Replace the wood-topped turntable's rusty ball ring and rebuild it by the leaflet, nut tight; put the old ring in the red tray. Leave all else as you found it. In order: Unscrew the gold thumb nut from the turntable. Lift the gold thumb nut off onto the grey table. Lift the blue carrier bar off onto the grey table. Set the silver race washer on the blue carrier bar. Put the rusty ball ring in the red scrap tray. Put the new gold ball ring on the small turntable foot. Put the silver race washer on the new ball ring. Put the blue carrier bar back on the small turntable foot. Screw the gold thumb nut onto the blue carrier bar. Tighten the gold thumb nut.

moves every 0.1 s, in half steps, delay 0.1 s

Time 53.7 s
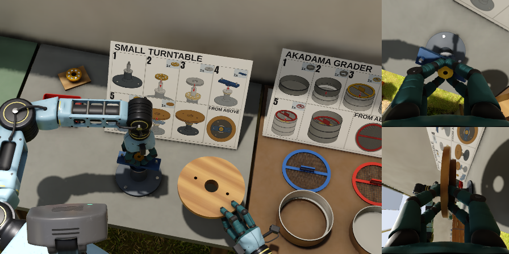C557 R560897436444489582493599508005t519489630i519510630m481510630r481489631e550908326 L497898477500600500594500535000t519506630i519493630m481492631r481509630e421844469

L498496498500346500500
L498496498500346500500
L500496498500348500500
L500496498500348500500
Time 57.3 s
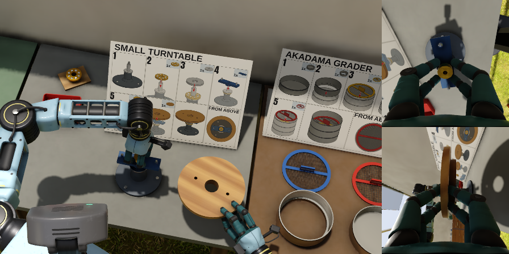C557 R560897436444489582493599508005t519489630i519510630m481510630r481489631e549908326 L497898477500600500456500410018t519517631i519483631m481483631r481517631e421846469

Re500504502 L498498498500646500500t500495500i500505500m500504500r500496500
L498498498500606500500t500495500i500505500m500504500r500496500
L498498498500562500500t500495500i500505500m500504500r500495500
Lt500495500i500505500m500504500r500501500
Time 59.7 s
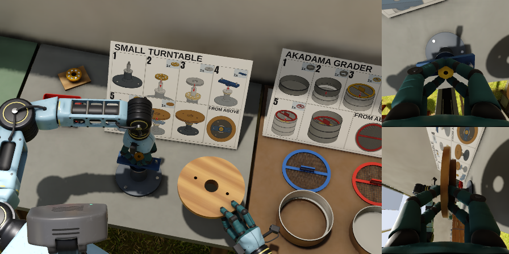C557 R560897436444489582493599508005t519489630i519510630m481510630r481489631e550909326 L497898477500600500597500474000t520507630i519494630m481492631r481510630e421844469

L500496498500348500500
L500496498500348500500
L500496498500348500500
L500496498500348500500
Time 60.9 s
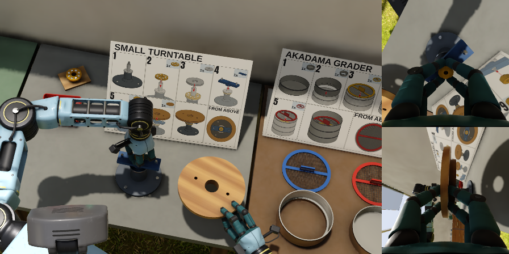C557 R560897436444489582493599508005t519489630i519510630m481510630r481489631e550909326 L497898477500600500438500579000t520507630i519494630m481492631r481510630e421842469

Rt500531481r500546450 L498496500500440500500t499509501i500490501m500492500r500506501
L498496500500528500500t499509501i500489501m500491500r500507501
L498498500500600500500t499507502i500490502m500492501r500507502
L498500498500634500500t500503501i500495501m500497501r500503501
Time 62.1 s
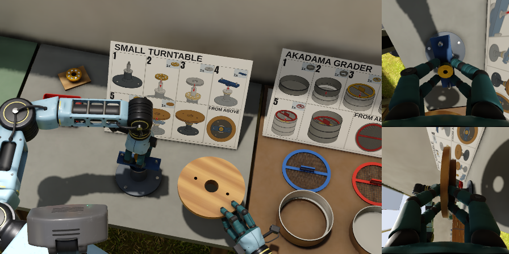C557 R560897436444489582493599508005t519489631i519510630m481510630r481489631e550909326 L497897477500600500545500589018t518517631i519483631m481483631r481517631e421843469

L498500498500652500500
L498500498500652500500
L498498498500652500500
L496498498500652498500e502498500
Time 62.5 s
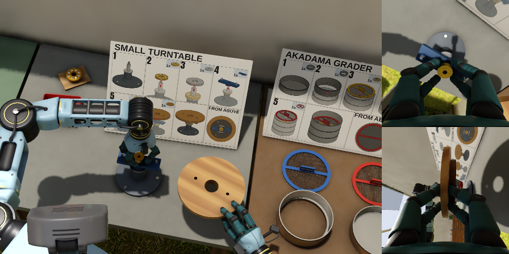C557 R560897436444489582493599508005t519489631i519510630m481510630r481489631e550909326 L497897477500600500593500536018t518517631i519483631m481483631r481517631e421844469

L496498498500652498500
L496498498500652498500
L498498500502652500500
L498498500502652500500
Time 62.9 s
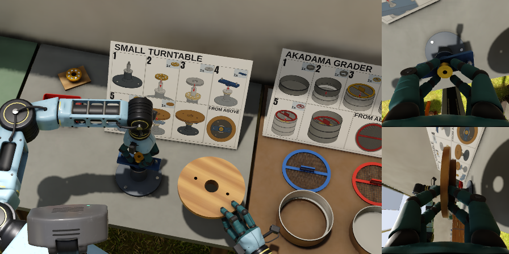C557 R560897436444489582493599508005t519489631i519510630m481510630r481489631e550909326 L497897477500600500584500446018t518517631i519483631m481483631r481517631e421844469

L498500500500652500500
L498500498500654500500
L498500498500654500500
L498498498500652500500
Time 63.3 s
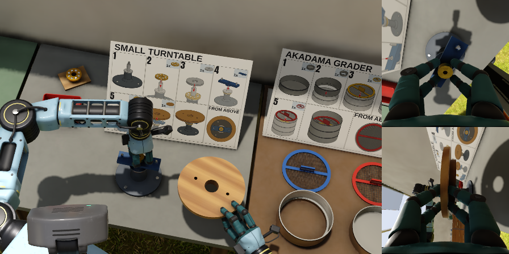C557 R560897436444489582493599508005t519489631i519510630m481510630r481489631e550909326 L497897477500600500517500401018t518517631i519483631m481483631r481517631e421845469

L498498498500652500500e500500500
L498498500500652500500t500494500i500505500m500506500r500495500
L498500500500652500500
L498500500500644500500t500494500i500506500m500506500r500495500
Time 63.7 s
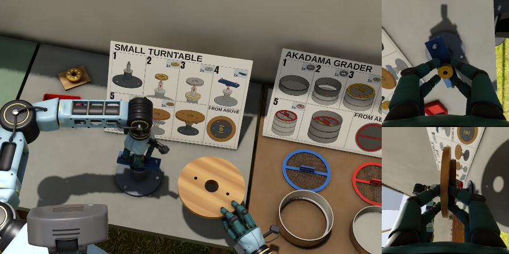C557 R560897436444489582493599508005t519489631i519510630m481510630r481489631e550908326 L497897477500600500438500421016t518516631i519484631m481484631r481516631e421845469

L498498498500606500500t500494500i500506500m500506500r500495500
L498498498500562500500t500500499i500505500m500506500r500495500
Lt500501500i500506500m500506500r500500499
Lt500496499i500504498m500505498r500495498
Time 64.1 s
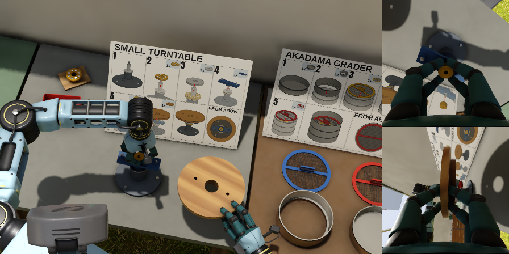C557 R560897436444489582493599508005t519489631i519510630m481510630r481489631e550908326 L497897477500600500404500473003t519510632i519490632m481490632r481512632e421846469

L496500498t500492498i500508496m500509495r500490496
Ri500458464r500546449 Lt500489496i500513493m500514493r500485494
L496498498500492500500i500511495m500512494r500487495
L496498498500454500500t499493497i500510496m500510495r500489496
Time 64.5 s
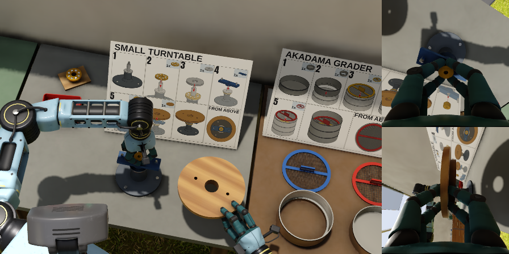C557 R560897436444489582493599508005t519489631i519510630m481510630r481489631e550908326 L497897477500600500403500477000t519507631i519492631m481492631r481511631e421846469

L498498498500410500500t499495498i500508497m500509496r500491497
L498498498500374500500i500507497m500508496r500493497e500496500
Re498502504 L498498498500356500500t499496498m500508497
L498498498500350500500i500506497m500507497r500494497e498494500
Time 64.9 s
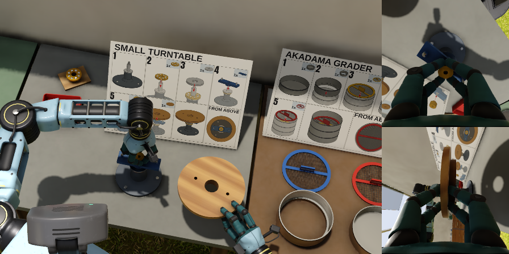C557 R560897436444489582493599508005t519489631i519510630m481510630r481489631e550908326 L497897477500600500413500451000t519506631i519492631m481492631r481510631e421846469

Re500508502 L498498498500348500500
L498498498500348498500e498494500
L498498498500348498500t500496499m500507497r500494498
L498498498500348500500r500495498
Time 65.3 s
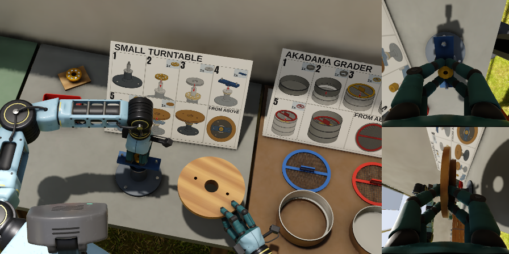C557 R560897436444489582493599508005t519489631i519510630m481510630r481489631e549908326 L497897477500600500475500403000t519507631i519492631m481492631r481510631e421846469

L498498498500348500500
L498498498500348500500i500505498
L498498498500348500500e502490498
Re500506504 L498498498500348500500
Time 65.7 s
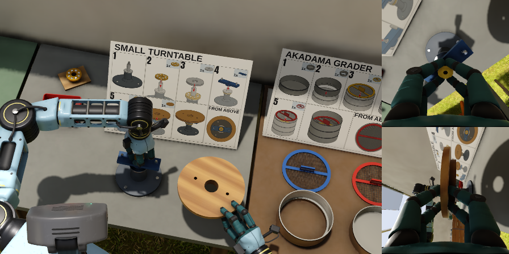C557 R560897436444489582493599508005t519489631i519510630m481510630r481489631e549908326 L497897477500600500563500422000t519506631i519492631m481491631r481510631e421845469

L498498498500346500500e502496500
Re498498504 L500496498500346500500
L498498498500346500500e502502500
L498498498500348500500
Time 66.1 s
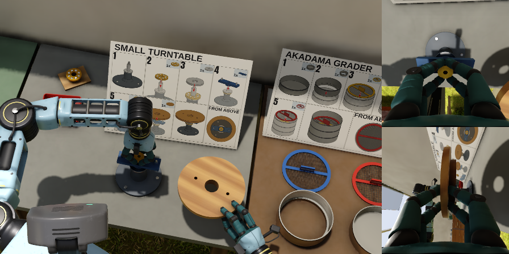C557 R560897436444489582494599508005t519489631i519510630m481510630r481489631e549908326 L497897477500600500600500495000t520506631i519491631m481491631r481510631e421844469

L500498498500348500500
L500498498500348500500
L500498498500348500500
L500498498500348500500
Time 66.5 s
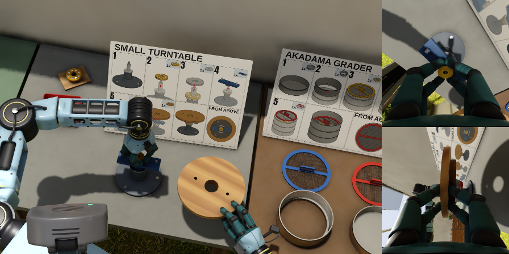C557 R560897436444489582493599508005t519489631i519510630m481510630r481489631e550908326 L497897477500600500571500570000t520506631i519491631m481491631r481510631e421844469

L500498498500348500500e504490498
L498498498500346500500
L498498498500346500500
L498498498500346500500
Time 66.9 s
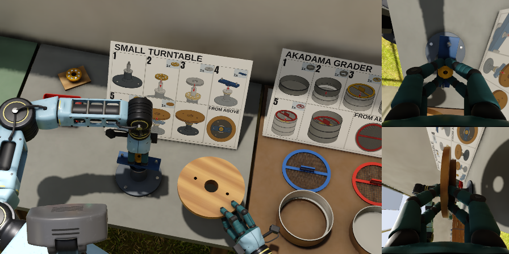C557 R560897436444489582493599508005t519489631i519510630m481510630r481489631e550908326 L497897477500600500496500600000t520506631i519491631m481491631r481510631e421842469

L498498498500348500500t499497498m500506497
L498498498500348498500t499500499i500502499m500503498r500498499
L498498498500364498500t499506500i500496500m500496500r500503500
L498498500500440498500t499509500i500492500m500492500r500507500
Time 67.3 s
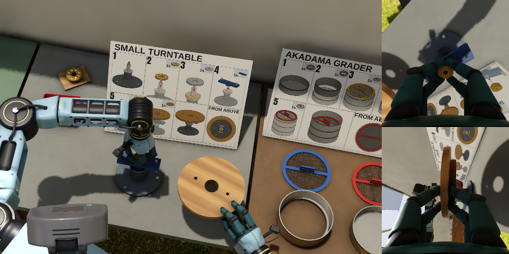C557 R560897436444489582493599508005t519489631i519510630m481510630r481489631e550909326 L497897477500600500423500564000t519507631i519491631m481491631r481510631e421842469

L498498500500528500500t499509500i500491500m500492500
L498498500500600500500t500507500r500506500
Rm500458464r500546448 L498498498500634500500t500502500i500497500r500503500
L498498498500646500500m500499500r500501500
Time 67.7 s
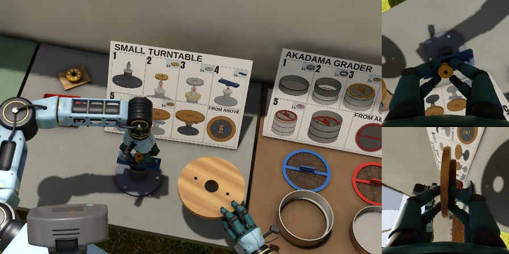C557 R560897436444489582493599508005t519489631i519510630m481510630r481489631e550909326 L497897477500600500414500550016t518516631i519484631m481484631r481516631e421842469

L498498498500650500500e502502500
L498500498500652500500
L498500498502652500500
L498500498502652500500
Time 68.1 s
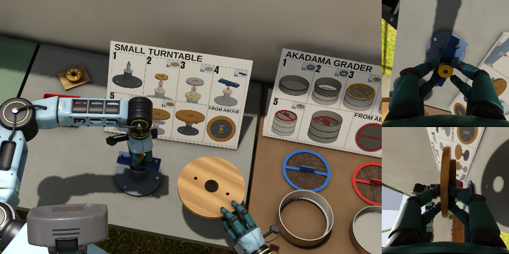C557 R560897436444489582493599508005t518489631i519510630m481510630r481489631e550908326 L497897477500600500485500599019t518517631i519483631m481483631r481518631e421843469

L498498498502652500500
L498498498500654500500
L498498498500654500500
L496498500500652500500
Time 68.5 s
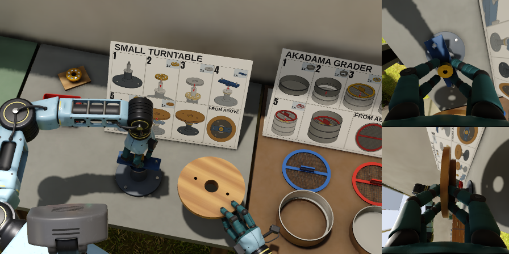C557 R560897436444489582493599508005t518489631i519510630m481510630r481489631e550908326 L497897477500600500563500578018t518517631i519483631m481483631r481518631e421844469

L496498500500652500500e498500500
L496500500500652500500
L498500498500652500500
L498500498500652500500
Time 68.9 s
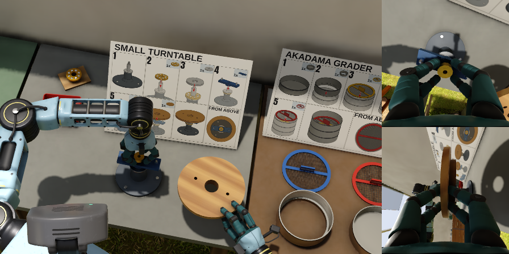C557 R560897436444489582493599508005t518489631i519510630m481510630r481489631e550908326 L497897477500600500599500516018t518517631i519483631m481483631r481518631e421844469

L498498498500652498500
L498498498500652498500
L498498498500652498500
L498498500502652500500
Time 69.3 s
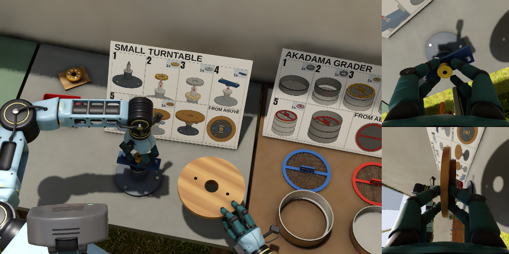C557 R560897436444489582493599508005t518489631i519510630m481510630r481489631e550908326 L497897477500600500571500430018t518517631i519483631m481483631r481518631e421845469

L498498500502654500500
L498500498500654500500e500500500
Re500504502 L498500498500652500500
L496500498500652500500e498500500
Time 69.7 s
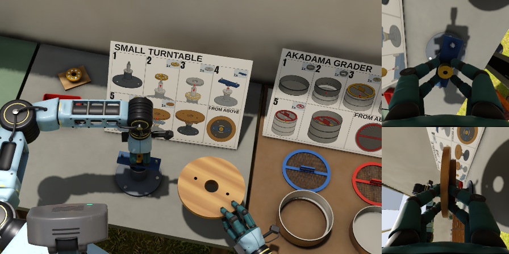C557 R560897436444489582493599508005t518489631i519510630m481510630r481489631e549908326 L497897477500600500506500400018t518517631i519483631m481483631r481518631e421845469

L496500498500652500500t500496500i500504500m500505500r500496500
L498498500500652500500
L498498500500644500500t500496500i500504500m500505500r500496500
L498498500500606500500t500496500i500504500m500505500r500496500
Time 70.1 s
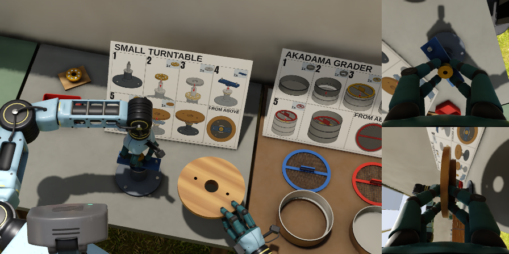C557 R560897436444489582493599508005t518489631i519510630m481510630r481489631e550908326 L497897477500600500423500436013t518514631i519485631m481486631r481515631e421845469

L498498498500562500500t500496500i500504500m500505500r500496500
Lt500501500i500504500m500501500r500496500
Li500505500m500499500r500501500
Lt500497499i500503499m500505498r500496499
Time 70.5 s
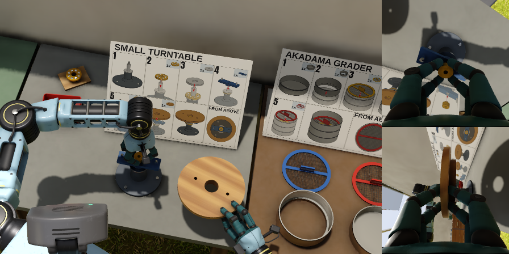C557 R560897436444489582493599508005t518489631i519510630m481510630r481489631e550908326 L497897477500600500403500477006t519511631i519489631m481489631r481512631e421846469

Lt500495499i500505498m500507498r500494498
L498500498500492500500i500503498m500506498r500494498
L498498498500456500500i500503498
L498498498500416500500r500496498
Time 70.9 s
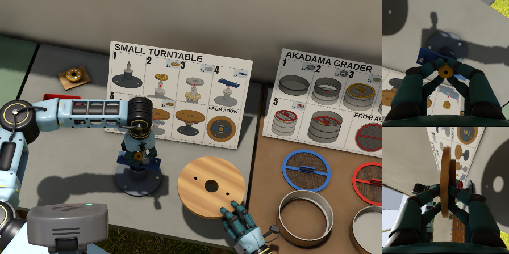C557 R560897436444489582493599508005t518489631i519510630m481510630r481489631e550908326 L497897477500600500403500478004t519511631i519491631m481490631r481511631e421846469

L498498498500382500500
L498498498500366500500e500494500
Re498504504 L498498498500360500500i500503499m500506498
L498498498500358500500e498494500
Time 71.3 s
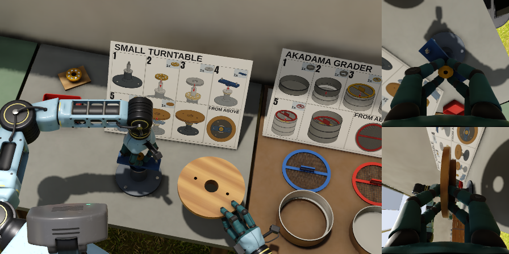C557 R560897436444489582493599508005t518489631i519510630m481510630r481489631e550908326 L497897477500600500428500431003t519510631i519491630m481490631r481511631e421846469

Re500508502 L498498498500358500500
L498498498500358500500e498494500
Re502508502 L498498498500358500500
L498496498500356500500e500488498
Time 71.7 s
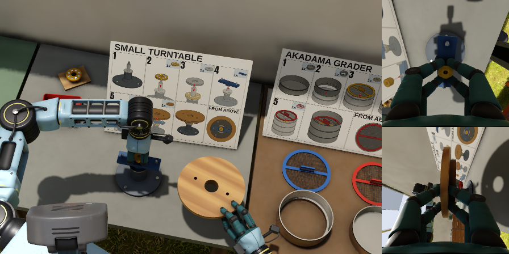C557 R560897436444489582493599508005t518489631i519510630m481510630r481489631e549908326 L497897477500600500497500400003t519510631i519491630m481491631r481511630e421845469

Re500508502 L498498498500356500500
L498496498502356500500e502494500
Re498496504 L498496498502358500500
L498498498500358500500e500502500
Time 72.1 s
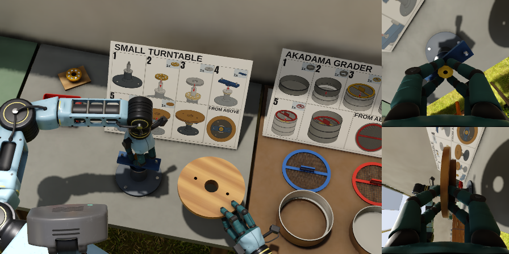C557 R560897436445489583493599508005t518489631i519510630m481510630r481489631e550908326 L497897477500600500568500427003t519510631i519491630m481490631r481511630e421844469

L498498498500358500500
L500496498500356500500
L500498498500356500500
L500496498500358500500
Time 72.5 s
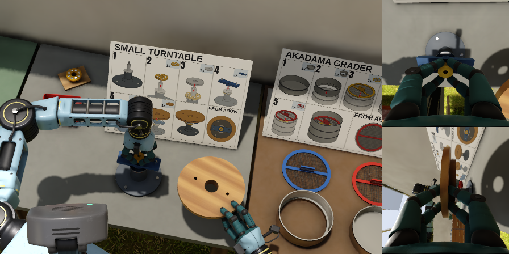C557 R560897436444489582493599508005t518489631i519510630m481510630r481489631e550908326 L497897477500600500600500496003t519510631i519491630m481491631r481510630e421844469

L498496498500358500500
L498498498500358500500
L498498498500358500500
L498498498500358500500e502488498
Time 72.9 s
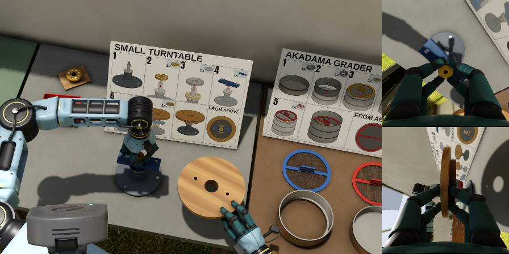C557 R560897436444489582493599508005t518489631i519510630m481510630r481489631e550908326 L497896477500600500574500567003t519510631i519491630m481491631r481510630e421844469

L498498498500356500500
L498498498500356500500
Ri500458465 L498498498500356500500
L498496500500364500500
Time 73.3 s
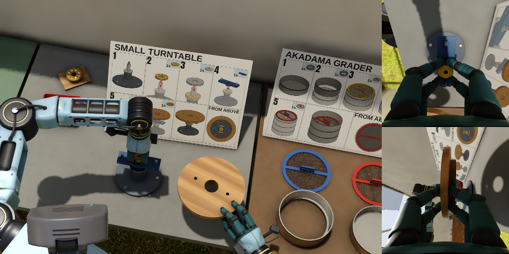C557 R560897436444489582493599508005t518489631i519510630m481510630r481489631e550909326 L497897477500600500505500600003t519510631i519491630m481491631r481510630e421842469

L498494500500402500500t499497499m500506497
L498492500500444500500
L498494498500476500500
hold
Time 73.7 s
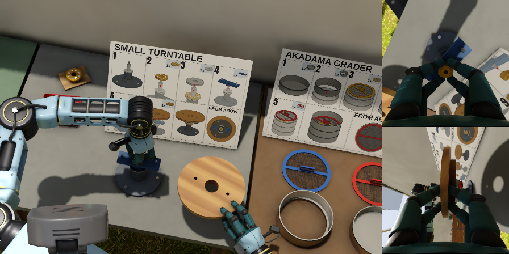C557 R560897436444489582493599508005t518489631i519510630m481510630r481489631e550909326 L497896477500600500448500586003t519510631i519491630m481492631r481510630e421841469

Li500502499m500504498r500498500
hold
hold
hold
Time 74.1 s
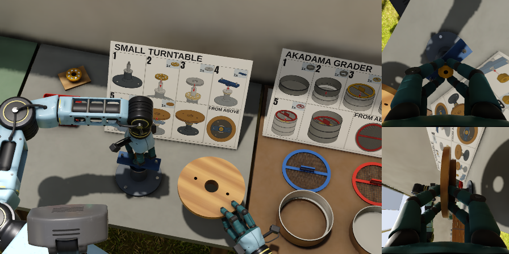C557 R560897436444489582493599508005t518489631i519510630m481510630r481489631e550909326 L497896477500600500445500584003t519510631i519491630m481492631r481511631e421841469

hold
L496498500
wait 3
L496490498500528500500
L496480498500558500500
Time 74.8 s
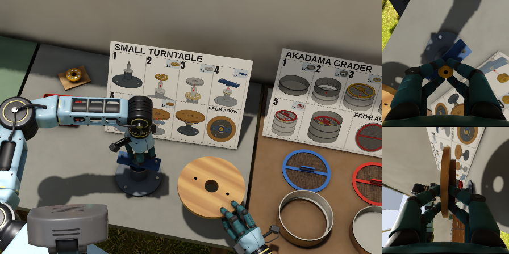C557 R560897436444489582493599508005t518489631i519510630m481510630r481489631e550909326 L497896477500600500445500584003t519509631i519490630m481492631r481511631e421841469

L494468498500592500500
L486462495500614500500
L455470486500628500500
L419486480500634500500
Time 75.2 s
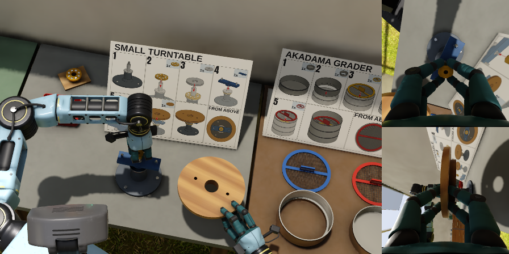C557 R560897436444489582493599508005t518489631i519510630m481510630r481489631e550909326 L496892477500600500483500599003t519509631i519490630m481492631r481511631e420840469

L390498473500638500500
L374508470500638500500e381510487
R496496500502502500500 L368512467500638500500
L370516466500638502500i500503499m500505498r500497499
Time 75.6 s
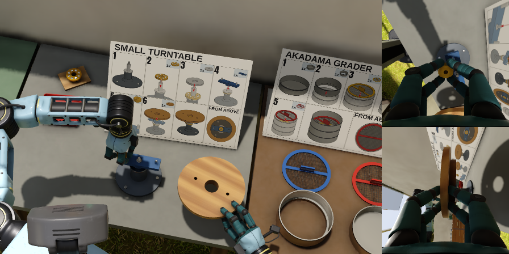C557 R560897436444489582493599508005t518489631i519510630m481510630r481489631e550909326 L485890474500600500546500589003t519509631i519490630m481492631r481511631e406842468

L378524468500638502500
L390536471500640502500
L410554477500640502500
L431572481500640502500
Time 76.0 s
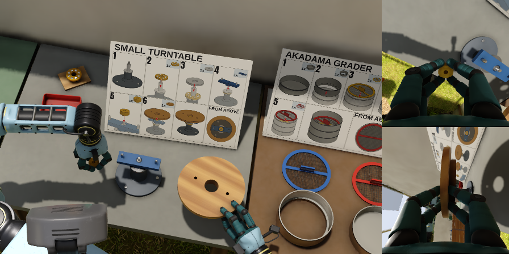C557 R560897436445489583494599509005t518489631i519510630m481510630r481489631e550909326 L463894469501600501597499525003t519509631i519491630m481492631r481510631e387845462

L457592487500638502500e464524479
R500498498 L475606492500636502500e483524489
L488606495500620502500e494524498
L494598496500600500500e506522502
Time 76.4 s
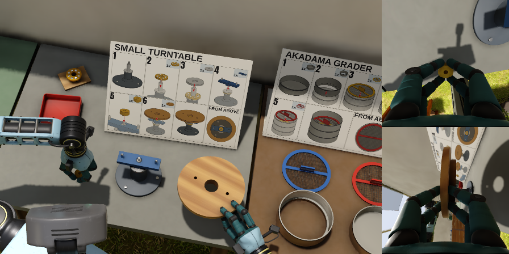C557 R560897436445489583494599509005t518489631i519510630m481510630r481489631e550908326 L455907466500600500587500451003t519509631i519491630m481492631r481510631e379849458

L496576496502566500500e504520502
L498554496t500498499i500502499m500504498r500498499e502514502
L498532498t500499500i500501500m500501500r500499500
Lt500501500i500499500m500499500r500501500
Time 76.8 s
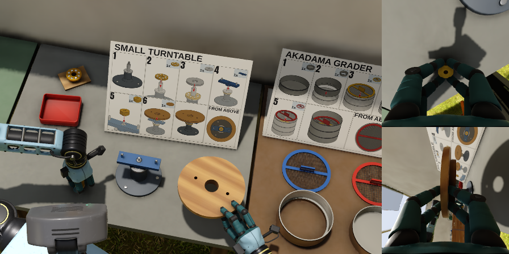C557 R560897437445489583494599509005t518489631i519510630m481510630r481489631e550908326 L454920466499600500560500420003t519509631i519491630m481492631r481510631e379852458

L500508498t500503500i500497500m500497500r500503500
L500504498t500505500i500495500m500495500r500506500
L500498498t500518500i500481500m500481500r500518500
L498492498t500519500i500476500m500476499r500518500
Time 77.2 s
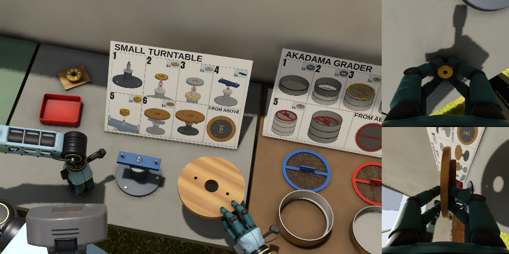C557 R560897436445489583494599509005t518489631i519510630m481510630r481489631e550908326 L454923466500600500557500418008t519512631i519488630m481489631r481513631e380853458

Lt500513500i500484500m500483499r500513500
Li500495500m500494500
Lr500502500
hold
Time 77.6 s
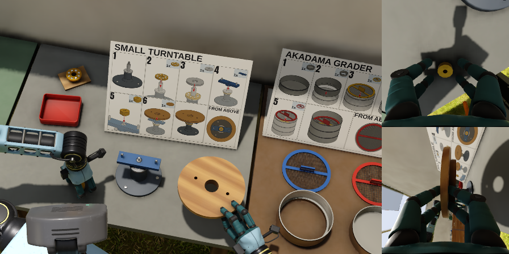C557 R560897436445489583494599509005t518489631i519510630m481510630r481489631e550908326 L454923466500600500557501418045t519530631i519469631m481469631r481530631e379853458

hold
L500470500500502498500t500504500i500496500m500497500r500504500
L500440500500504496500
L502416498503514488500m500497500
L504408498508526481500
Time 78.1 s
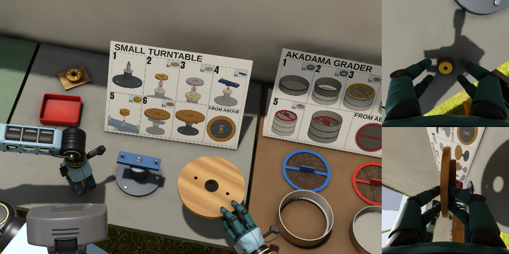C557 R560897437445489583494599509005t518489631i519510630m481510630r481489631e550908326 L454919466501600501556500417049t519533631i519467631m481468631r481532631e379852457

L508406501510534475500
L512408501512538473500
L518414501510538471500
L528422504511540469500
